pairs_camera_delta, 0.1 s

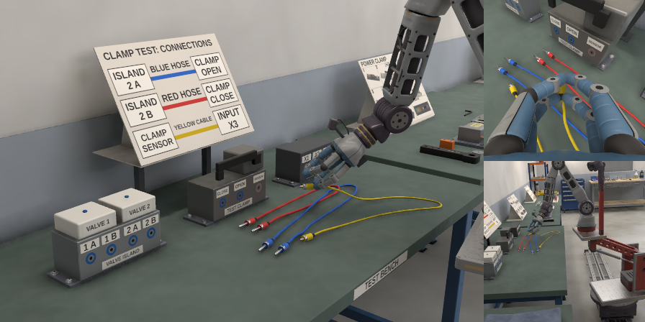R 179 42 1568, -77 63 13, -8 -30 95, 0, tips 18 -3 146, 18 6 148, -18 3 147, -18 -15 146. Base. Camera 620, 1 -95 -31

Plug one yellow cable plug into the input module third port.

position x=+29 y=-16 z=+54 rotation rx=+0.4 ry=+7.7 rz=+2.4 thumb thumb_x=+0 thumb_y=+35 thumb_z=-27 index index_x=+0 index_y=-50 index_z=-46 middle middle_x=+0 middle_y=-46 middle_z=-44 ring ring_x=+0 ring_y=+48 ring_z=-36 | base forward=+0 left=+0 turn_left=+0.0
